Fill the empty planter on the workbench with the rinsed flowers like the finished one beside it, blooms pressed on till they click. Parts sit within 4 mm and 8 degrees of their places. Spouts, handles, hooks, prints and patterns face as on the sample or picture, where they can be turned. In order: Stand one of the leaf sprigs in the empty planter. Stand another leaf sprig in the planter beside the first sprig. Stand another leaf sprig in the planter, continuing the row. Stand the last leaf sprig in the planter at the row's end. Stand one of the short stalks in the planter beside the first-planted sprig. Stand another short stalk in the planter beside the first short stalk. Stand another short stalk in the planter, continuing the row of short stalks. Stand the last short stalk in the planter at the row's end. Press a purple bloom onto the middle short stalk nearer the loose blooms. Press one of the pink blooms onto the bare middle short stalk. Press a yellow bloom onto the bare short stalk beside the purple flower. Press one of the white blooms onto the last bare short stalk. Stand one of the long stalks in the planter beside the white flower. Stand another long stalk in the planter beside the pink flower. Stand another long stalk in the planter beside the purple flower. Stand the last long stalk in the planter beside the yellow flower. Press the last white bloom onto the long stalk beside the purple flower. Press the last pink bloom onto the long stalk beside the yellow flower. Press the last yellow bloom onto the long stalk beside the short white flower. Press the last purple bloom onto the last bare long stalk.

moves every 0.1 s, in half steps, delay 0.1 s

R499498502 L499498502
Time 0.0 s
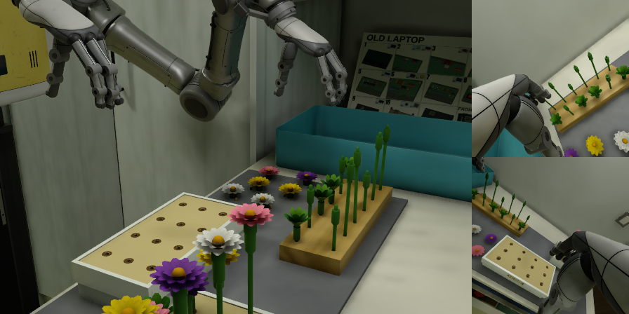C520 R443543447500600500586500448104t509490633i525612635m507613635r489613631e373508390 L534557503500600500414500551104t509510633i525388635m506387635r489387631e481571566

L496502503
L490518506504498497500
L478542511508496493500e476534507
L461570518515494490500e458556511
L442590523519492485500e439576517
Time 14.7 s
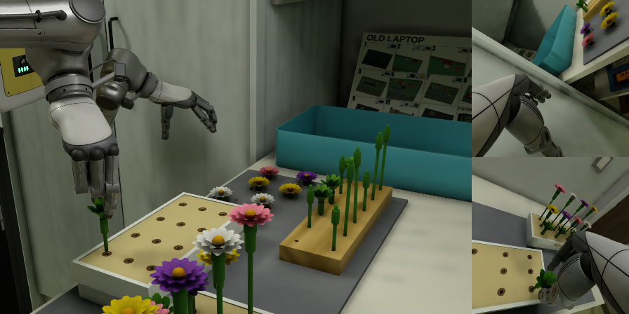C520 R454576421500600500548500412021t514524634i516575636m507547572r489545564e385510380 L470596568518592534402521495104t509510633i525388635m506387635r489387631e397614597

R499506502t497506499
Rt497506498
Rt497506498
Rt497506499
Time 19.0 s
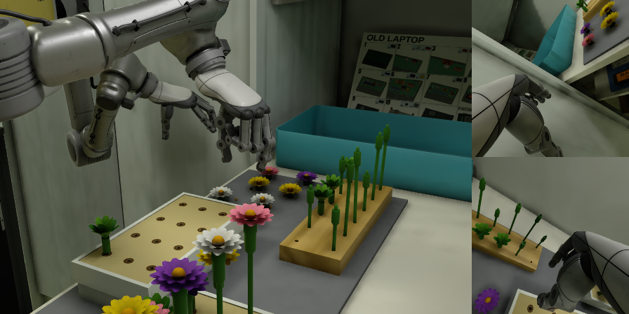C520 R506572454499600501578501438033t513517634i516584636m507547580r489544571e431524399 L470596568518592534402521495104t509510633i525388635m506387635r489387631e397614597

R594514562499480497500
R595516560499480497500
R593518559499480497500
R590518557502480496500
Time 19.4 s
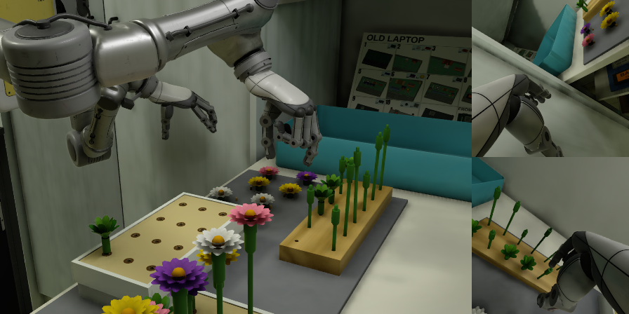C520 R526575466499600500586501450033t513517634i516584636m507547580r489544571e445526412 L470596569518592534402521495104t509510633i525388635m506387635r489387631e397614597

R579522552502482496500e542522561
R568524543500484496500e537522558
R549524531499488497500e525520546
R533522520
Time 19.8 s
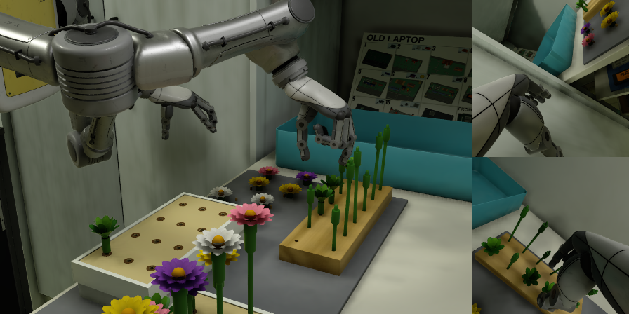C520 R542580477499600500592501461033t513517634i516584636m507547580r489544571e454529425 L470596569518592534402521495104t509510633i525388635m506387635r489387631e397614597

R516518509501498498500
R505512503
hold
R498500499499500497500
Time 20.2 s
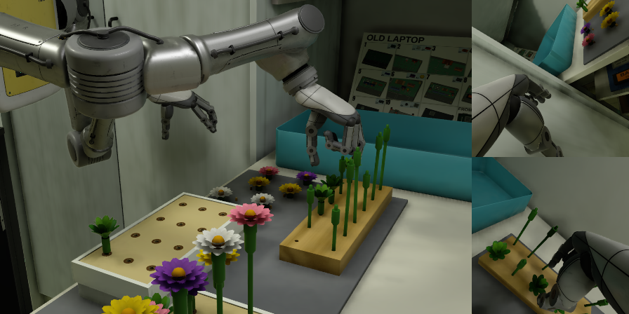C520 R545583479499600500593501463033t513517634i516584636m507547580r489544571e456531429 L470596569518592534402521495104t509510633i525388635m506387635r489387631e397614597

hold
R497498501
R497500501
R497510501
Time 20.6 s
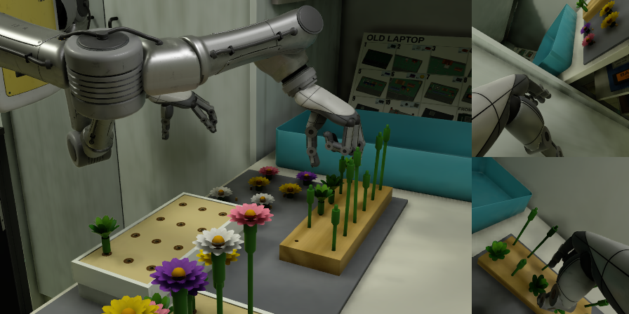C520 R545583479500600500593500463033t513517634i516584636m507547580r489544571e456532429 L470596569518592534402521495104t509510633i525388635m506387635r489387631e397614597

R498520499
R498530499
R499532502
R497526501
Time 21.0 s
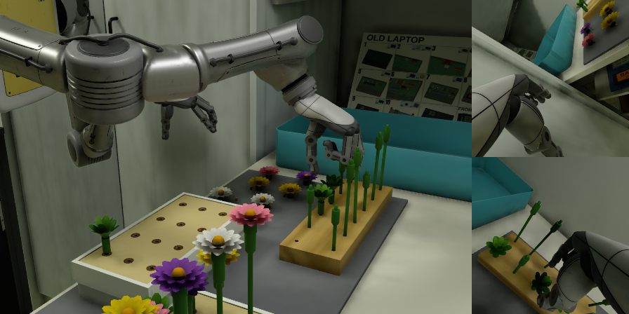C520 R545588478500600500593500463033t513517634i516584636m507547580r489544571e456533429 L470596569518592534402521495104t509510633i525388635m506387635r489387631e397614597

R497518501
hold
hold
hold
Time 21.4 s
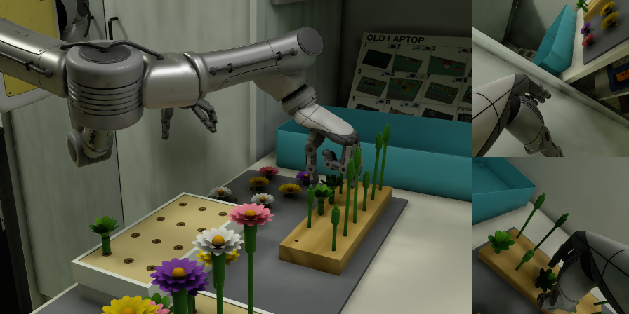C520 R545592478500600500593500463033t513517634i516584636m507547580r489544571e455536430 L470596569518592534402521495104t509510633i525388635m506387635r489387631e397614597

Rt501504500i500496500
Rt501505500i500494500
Rt501505500i500494500
Rt501505500i500493500
Ri500493500
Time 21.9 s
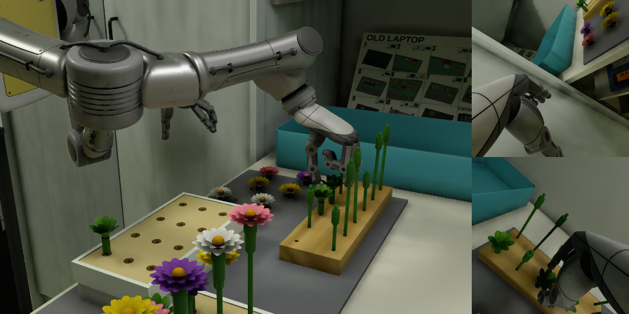C520 R545591478500600500593500463026t514521634i516579636m507547580r489544571e456536430 L470596569518592534402521495104t509510633i525388635m506387635r489387631e397614597

Rt500502499i500496499
Rt500506498i500494498m500500498r500500498
Rm500500496r500500497
Rt501508499i501493499r500500497
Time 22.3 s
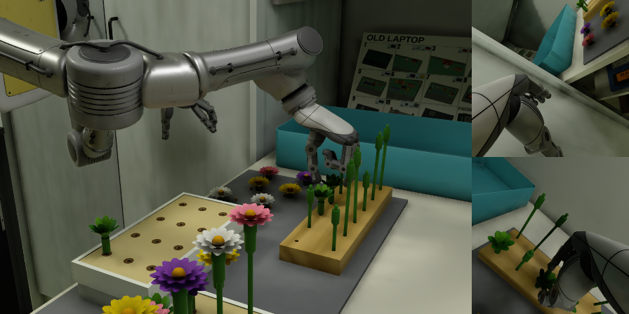C520 R545591478500600500593500463024t514522634i516576635m507547579r489544570e456535430 L470596569518592534402521495104t509510633i525388635m506387635r489387631e397614597

Rt500507499m500500497r500500497
Rt500507499m500500497r500500497
Rt500507499m500500497r500500497
hold
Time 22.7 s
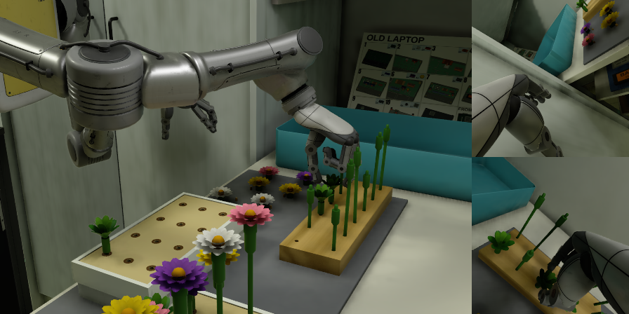C520 R545591478500600500593500463023t514523634i517575636m507547574r489544566e456536430 L470596569518592534402521495104t509510633i525388635m506387635r489387631e397614597

Rt500507499m500500498r500501498
hold
R498500499t500506499r500501499
hold
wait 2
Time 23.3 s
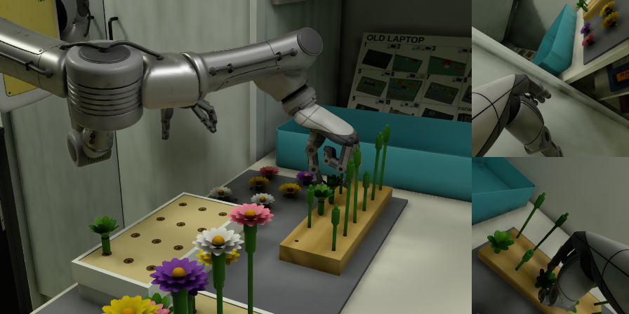C520 R546592478500600500593500463022t514524634i517575635m507547572r489545564e455536430 L470596569518592534402521495104t509510633i525388635m506387635r489387631e397614597

R497482501
R497464501t500506499
R497446501t500506499
R496438500t500506500
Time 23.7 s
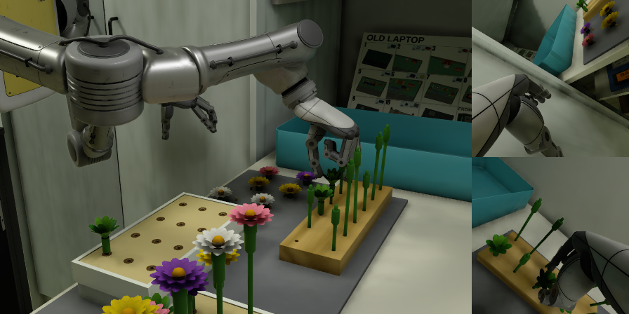C520 R546587478500600500593500463021t514524634i517575635m507547572r489545564e456534429 L470596569518592534402521495104t509510633i525388635m506387635r489387631e397614597

R487426495t499505500
R473420488t499505499e489468474
R448424474t499506499
R427436463t499506499
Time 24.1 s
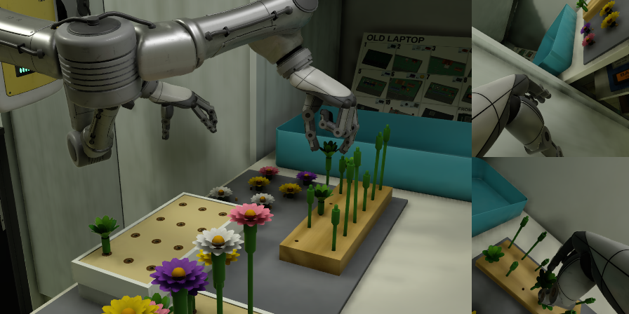C520 R542572476501600500593499463021t514524634i517575635m507547572r489545564e455527426 L470596569518592534402521495104t509510633i525388635m506387635r489387631e397614597

R413450455501502503500t499506499
R407464452t499506499
R406474451501502503500t499506499
R403480452499502502500t499506499
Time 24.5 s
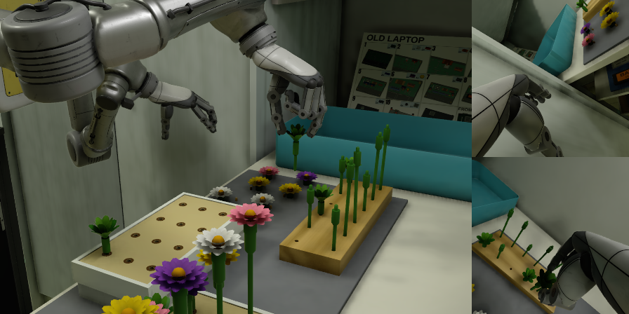C520 R525563467501600500593499462021t514524634i517575635m507547572r489545564e446521412 L470596569518592534402521495104t509510633i525388635m506387635r489387631e397614597

R401486451499504502500t499506499e433492439
R401490451t499506499e428496441
R402494450501502503500t499506499
R402496450501502503500t499506499
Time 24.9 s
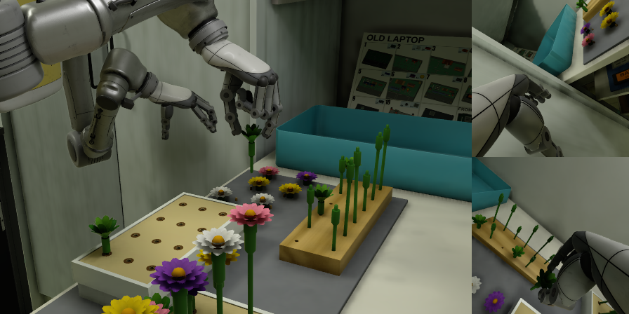C520 R505561457501600500592499460021t514524634i517575635m507547572r489545564e431519398 L470596569518592534402521495104t509510633i525388635m506387635r489387631e397614597

R401500451501504503500t499506499
R401504451t499506499
R401508451t499506499
R403512452499502502500t499506499
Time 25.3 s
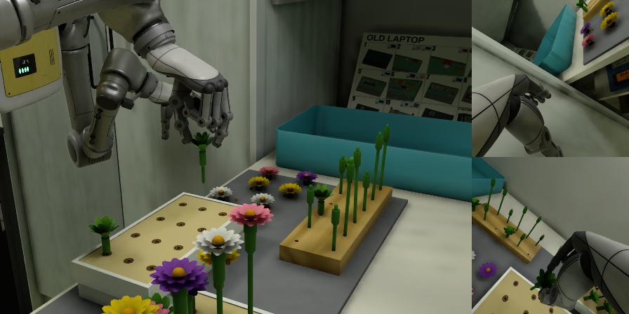C520 R485561446501600500591499459021t514524634i517575635m507547572r489545564e412515387 L470596568518592534402521495104t509510633i525388635m506387635r489387631e398614597

R410514456t499506499
R421516462501502503500t499506499
R435518469501502503500t499506499
R451520478t499506499
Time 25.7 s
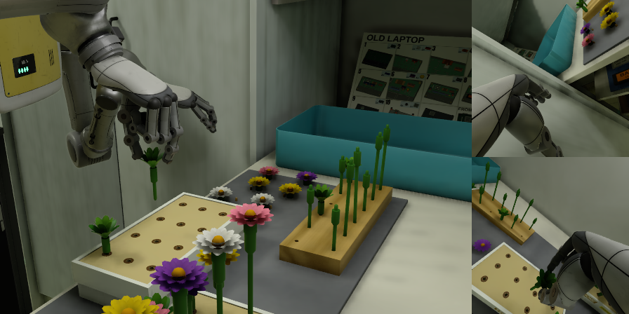C520 R468564437501600500591499457021t514524634i517575635m507547572r489545564e391508381 L470595568518592534402521495104t509510633i525388635m506387635r489387631e398614597

R467518485t499506499
R481516492t499506499
R490510497t499506499
R496504503t499506499
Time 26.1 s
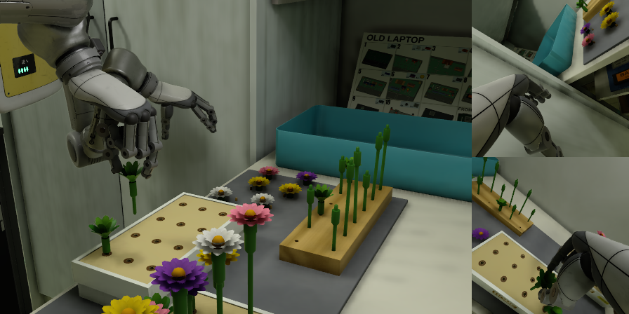C520 R462568434500600500590500457021t514524634i517575635m507547572r489545564e381505380 L470596568518592534402521495104t509510633i525388635m506387635r489387631e398614597

R498500504t499506499
Rt499506499
Rt499506499
Rt499506499
R499500502t499506499
R496512503t499506499
R495526504t499506499
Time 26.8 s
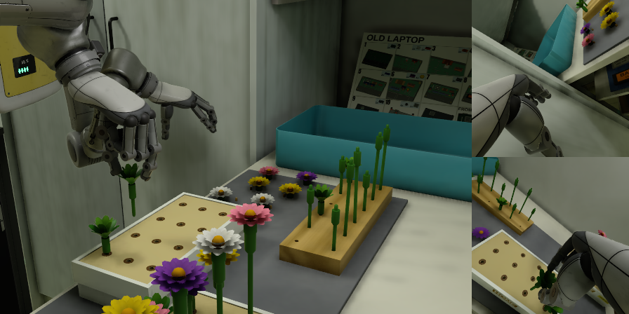C520 R462569434500600500590500457021t514524634i517575635m507547572r489545564e381505380 L470596568518592534402521495104t509510633i525388635m506387635r489387631e398614597

R495532504t499506499
R498528504t499506499
R499518502t499506499
R498512504t499506499
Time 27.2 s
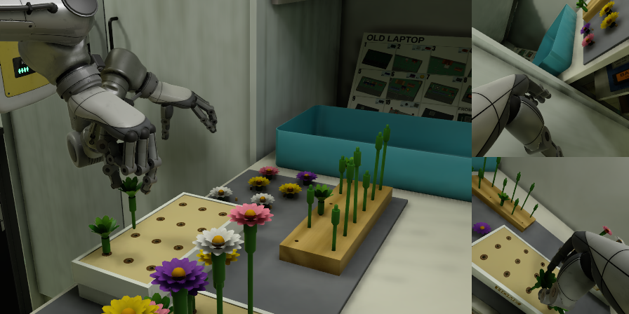C520 R461575434500600500590500457021t514524634i517575635m507547572r489545564e382509380 L470596568518592534402521495104t509510633i525388635m506387635r489387631e398614597

R498506504t499506499
R496506503t499506499
R497506501t499506499
R499506502t499506499
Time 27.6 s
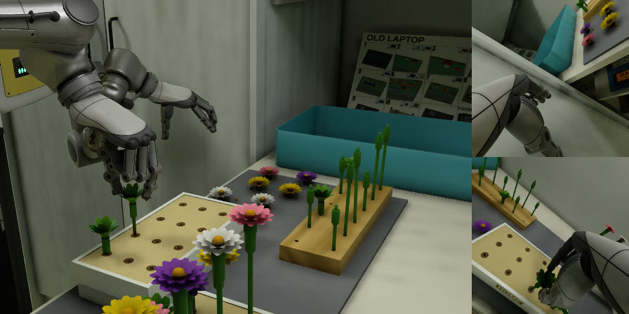C520 R461577434500600500590500457021t514524634i517575635m507547572r489545564e382510380 L470596568518592534402521495104t509510633i525388635m506387635r489387631e398614597

Rt499506499
Rt499506499
Rt499506499
Rt499506499
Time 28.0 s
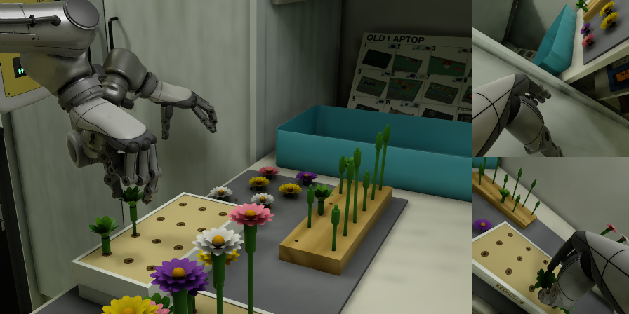C520 R461578434500600500590500457021t514524634i517575635m507547572r489545564e383510380 L470596568518592534402521495104t509510633i525388635m506387635r489387631e398614597

Rt499506499
R496508503t499506499
R496518503501500498500t499506499
R496524503t499506499
R499520502t499506499
R499514502t499506499
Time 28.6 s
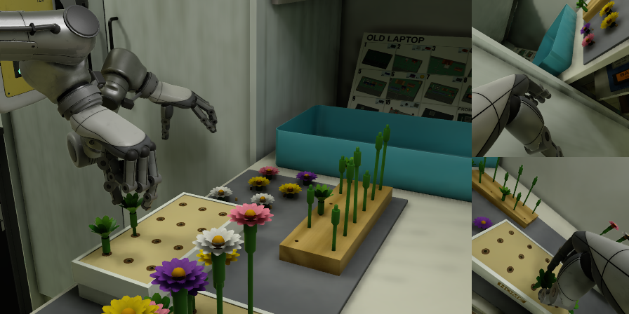C520 R461581434501600501590500457021t514524634i517575635m507547572r489545564e382512380 L470596568518592534402521495104t509510633i525388635m506387635r489387631e398614597

R499508502t499504499i500496499
Rt500501500i500499500
Rt500499500i500501500
hold
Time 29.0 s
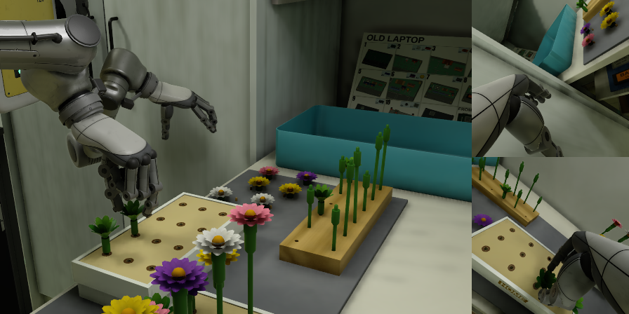C520 R461584434501600501590500457024t514522634i516577636m507547572r489545564e383513380 L470596568518592534402521495104t509510633i525388635m506387635r489387631e398614597

Rt500499500i500501500
Rt500499500i500501500
Rt499497500i500503500
Rt499494500i500507500m500500503r500499502
Ri500507500m500500505r500499505
Rt500497500m500500506r500499506
Rm500500505
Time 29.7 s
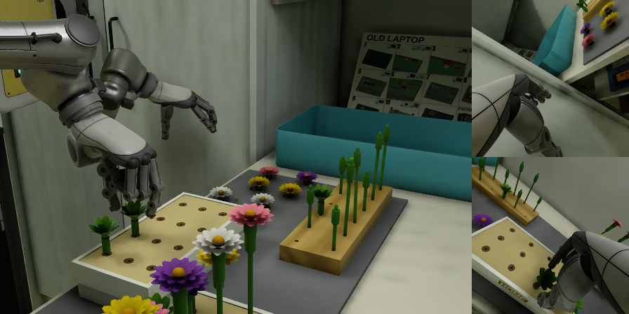C520 R461584434501600501590500457032t513517634i516583636m507547574r489544566e383513380 L470596568518592534402521495104t509510633i525388635m506387635r489387631e398614597

Rt500501500r500500503
hold
Rm499500501
hold
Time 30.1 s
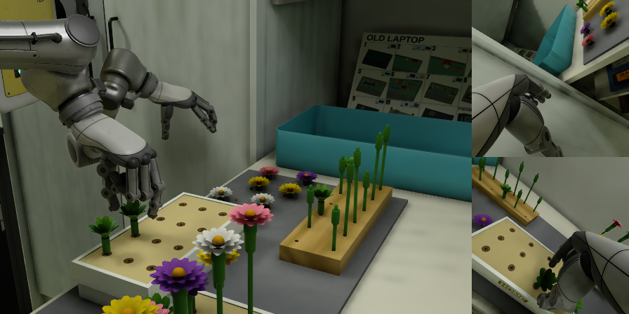C520 R461584434501600501590500457033t513517634i516584636m507547579r489544571e383513380 L470596568518592534402521495104t509510633i525388635m506387635r489387631e398614597

Rm500500501
hold
R498494504
R498482504
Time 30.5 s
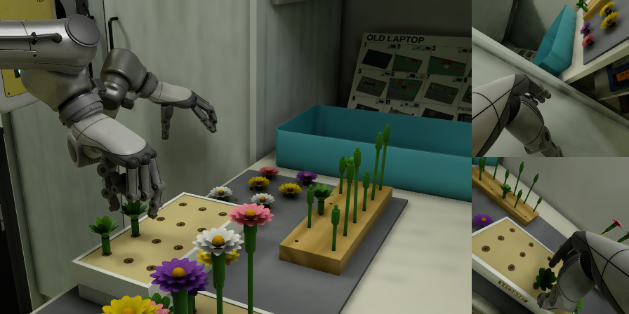C520 R461584434501600501590500457032t513517634i516584636m507547580r489544571e383513380 L470596568518592534402521495104t509510633i525388635m506387635r489387631e398614597

R501464503
R508450507
R523442512500498500500
R551452523500494500500
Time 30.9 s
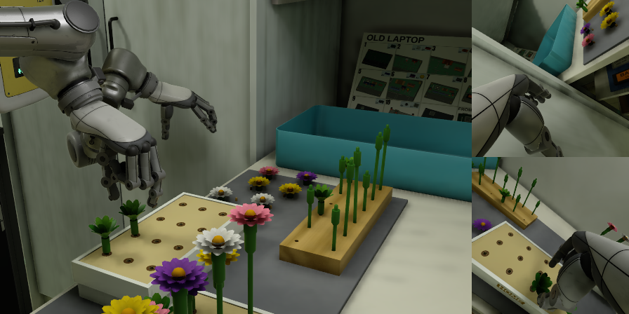C520 R462578434501600501590500457032t513517634i516584636m507547580r489544571e383510380 L470595568518592534402521495104t509510633i525388635m506387635r489387631e398614597

R578466533500492500500
R592478540500490500500
R595486542498490499500
R593492543498490499500
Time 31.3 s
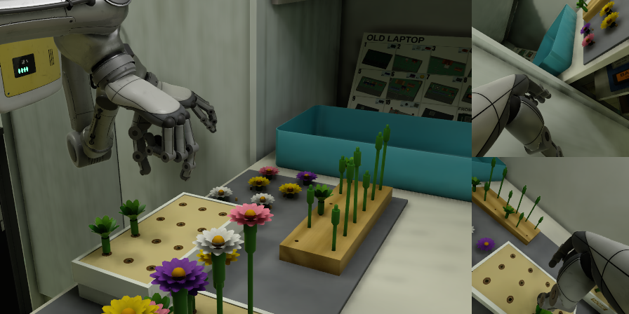C520 R479570441500600501593500463032t513517634i516584636m507547580r489544571e402517383 L470596568518592534402521495104t509510633i525388635m506387635r489387631e398614597

R593494543498490499500
R594498541499490497500
R594502541499490497500
R595504540499490497500
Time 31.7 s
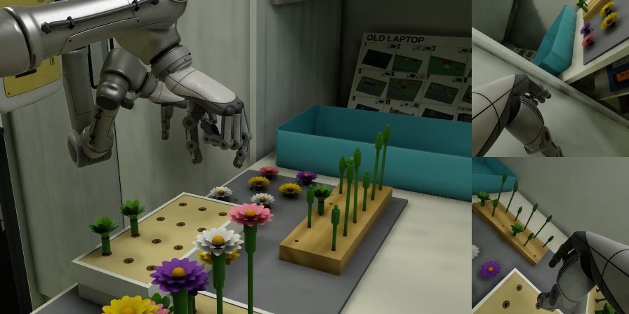C520 R496569449500600500595500469032t513517634i516584636m507547580r489544571e416522389 L470595568518592534402521495104t509510633i525388635m506387635r489387631e398614597

R595506542501490498500
R594508541501492498500
R594512541499492497500
R595516540499490497500
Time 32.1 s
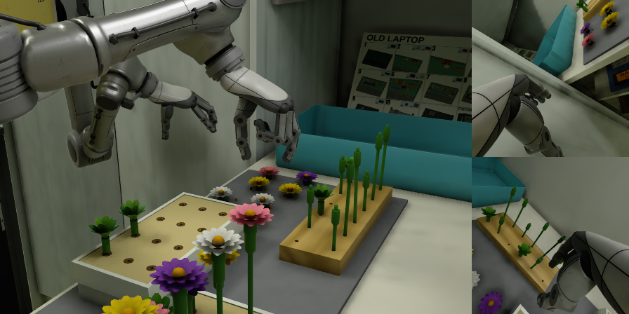C520 R516571457499600501597501475032t513517634i516584636m507547580r489544571e431525399 L470596568518592534402521495104t509510633i525388635m506387635r489387631e398614597

R591522538499490497500
R578528533499492497500
R559534525499494497500
R534536514
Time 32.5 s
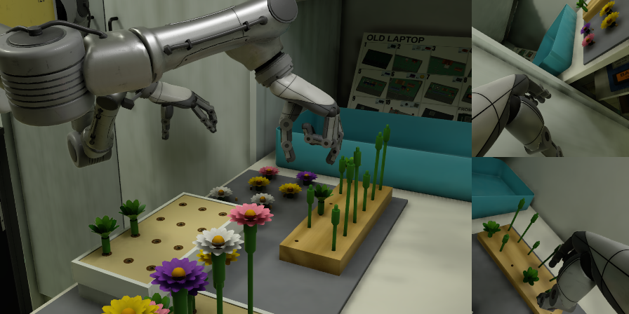C520 R534575465499600500598501482032t513517634i516584636m507547580r489544571e444528411 L470596569518592534402521495104t509510633i525388635m506387635r489387631e398614597

R511536506
R499526502
R496514498
hold
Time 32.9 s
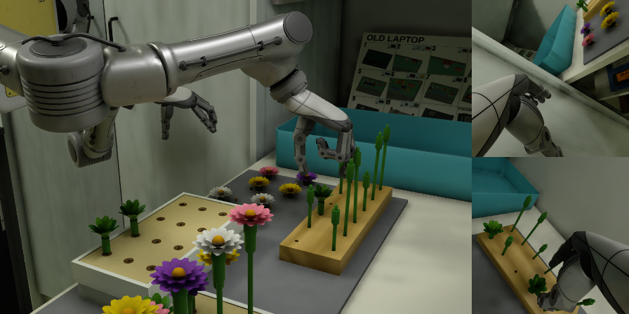C520 R539582467499600500599501483032t513517634i516584636m507547580r489544571e446532415 L470596569518592534402521495104t509510633i525388635m506387635r489387631e398614597

hold
R499498502
hold
R499500502
R497510501
R497520501
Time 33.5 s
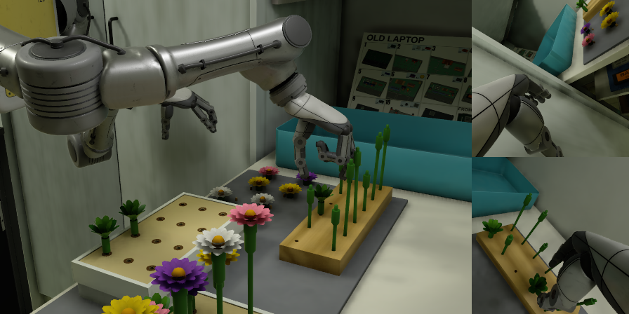C520 R539583466500600500599500483032t513517634i516584636m507547580r489544571e446532415 L470596569518592534402521495104t509510633i525388635m506387635r489387631e398614597

R497530501
R497532501
R497528501
R499518502
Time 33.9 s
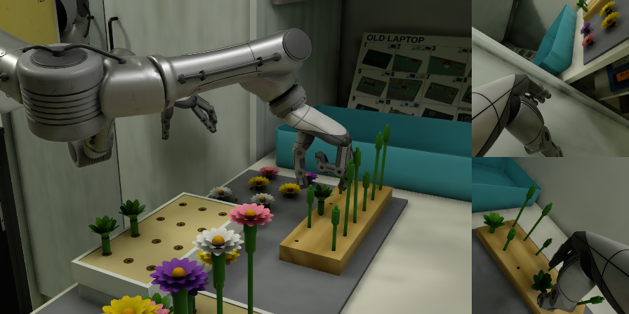C520 R539590466500600500599500483032t513517634i516584636m507547580r489544571e446536415 L470596569518592534402521495104t509510633i525388635m506387635r489387631e398614597

R498508504
hold
hold
Rt500501500i500498500
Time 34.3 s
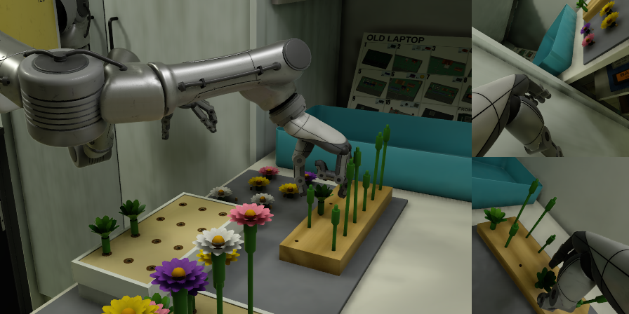C520 R539592466500600500599500483032t513517634i516584636m507547580r489544571e446536415 L470596569518592534402521495104t509510633i525388635m506387635r489387631e398614597

Rt501505500i500495500
Ri500495500
Rt501504500i500494500
Rt501504500i500494500
Ri500494500
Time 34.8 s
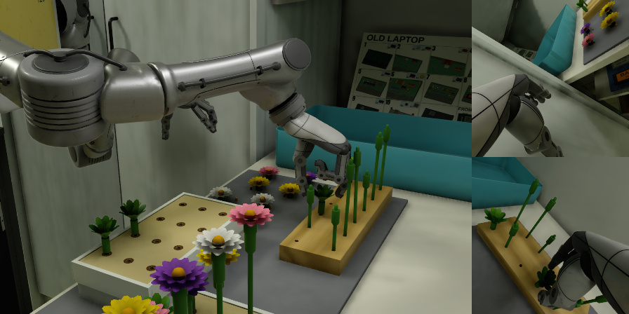C520 R539592466500600500599500483026t514522634i516579636m507547580r489544571e446536415 L470596569518592534402521495104t509510633i525388635m506387635r489387631e398614597

Rt500503499i500497499m500500499
Rt500506499i500495499m500500497r500500497
Rt500506499m500500496
Rt501507499i501493499r500500497
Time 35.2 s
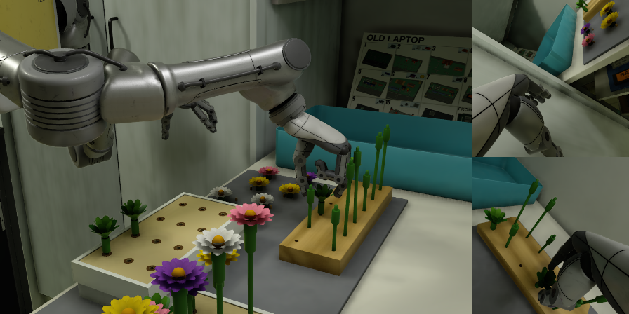C520 R539592466500600500599500483024t514522634i516577635m507547579r489544570e446536415 L470596569518592534402521495104t509510633i525388635m506387635r489387631e398614597

Rt500507499m500500497r500500497
Rt500506499m500500497r500500497
hold
R497496501t500506499m500500497r500501498
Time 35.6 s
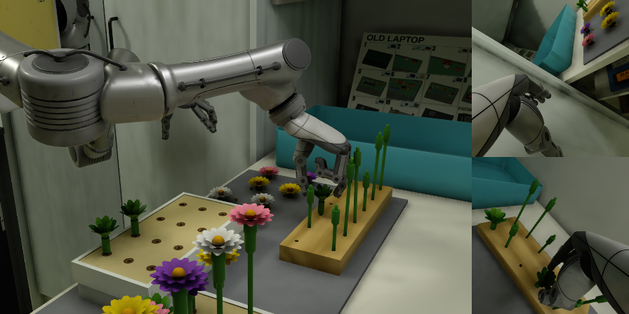C520 R539592466500600500599500483022t514523634i517576636m507547575r489544566e446536415 L470596569518592534402521495104t509510633i525388635m506387635r489387631e398614597

R497484501
R497468501e502494501
R499450502
R496442500
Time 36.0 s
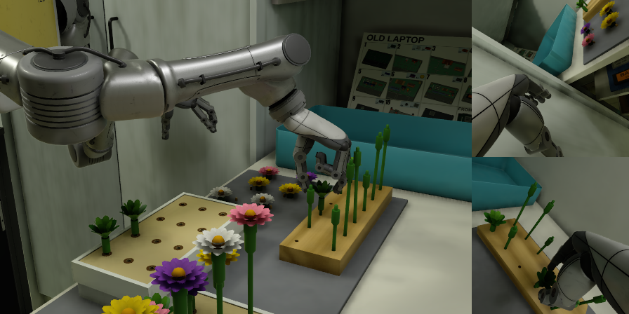C520 R539589466500600500599500483022t514524634i517576635m507547572r489545564e446535415 L470596569518592534402521495104t509510633i525388635m506387635r489387631e398614597

R480434496500502500500
R457436491500504500500
R433442485500508500500
R416454480500510500500
